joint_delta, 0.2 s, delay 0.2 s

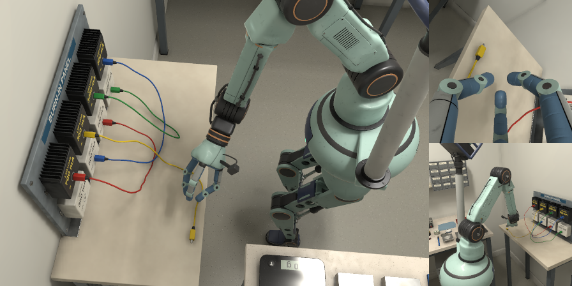R joints -28 30 130 -55 -43 72, 359 372 95, 21 78 -59, 91 6 41, 22, tips 0 -19 147, 17 10 147, -16 10 146. Torso joints 291. Base. Camera 235 813 1147, 9 -50 -86, -97 -23 4

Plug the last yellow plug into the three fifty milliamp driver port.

R492565442373522532501i500500500m500500500 B500500500
